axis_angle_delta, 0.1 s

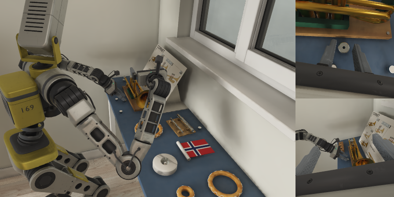R 398 -206 348, 42 91 -7, 91 -42 2, 110. L 480 97 34, 58 -36 -73, -52 -86 0, 34. Base. Camera -200 -924 763, 56 65 -52, 77 -64 2

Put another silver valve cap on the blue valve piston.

right position: 0.0 0.0 0.0
left position: 0.2 -0.2 -0.9; rotation: 0.34 -0.90 0.27 0.1
base: 0.0 0.0 0.0
